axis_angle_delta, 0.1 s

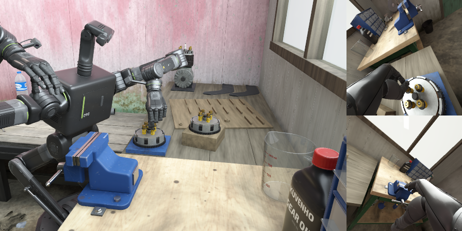R 330 -378 302, 34 0 -94, 94 1 34, 96, tips 15 -12 123, 21 106 124, 4 106 125, -13 107 122, -28 104 102. L 461 -16 104, 0 0 -100, -66 75 -1, 0, tips 25 -53 118, 17 -53 123, 6 -45 62, -10 -43 56, -22 -41 51. Base. Camera 1057 -905 541, -46 82 -34, 87 50 2

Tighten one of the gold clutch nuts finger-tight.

right position: -0.1 0.1 0.0; rotation: -0.87 -0.49 -0.02 0.1
left position: -0.1 0.5 0.0; rotation: 0.08 0.07 -0.99 2.5; thumb: -0.9 1.1 0.7; index: -0.1 -0.7 0.2; middle: 0.0 0.2 1.2; ring: 0.0 0.3 1.0; little: 0.1 0.2 0.9
base: 0.0 0.0 0.0
